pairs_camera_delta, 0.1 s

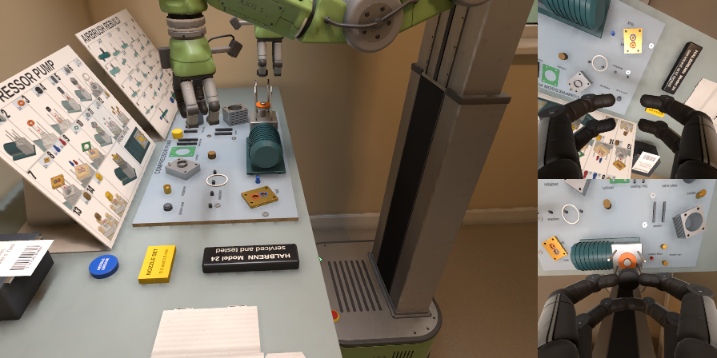R 1 -258 880, 0 83 55, -5 -55 83, 22, tips 18 -17 130, 18 21 130, -18 6 131, -18 -6 131. L -130 -106 650, 0 83 55, 39 51 -77, 30, tips 18 23 131, 18 -23 130, -18 -23 130, -18 23 130. Base. Camera 1278, 0 -84 -55

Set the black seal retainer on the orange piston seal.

R: position x=+0 y=+16 z=+8 grip=-15 thumb thumb_x=+0 thumb_y=+11 thumb_z=-5 index index_x=+0 index_y=-17 index_z=-8 middle middle_x=+0 middle_y=-16 middle_z=-10 ring ring_x=+0 ring_y=+16 ring_z=-10 | L: position x=+0 y=+0 z=+0 grip=+1 thumb thumb_x=+0 thumb_y=+0 thumb_z=+0 index index_x=+0 index_y=+0 index_z=+0 middle middle_x=+0 middle_y=+0 middle_z=+0 ring ring_x=+0 ring_y=+0 ring_z=+0 | base forward=+0 left=+0 turn_left=+0.0
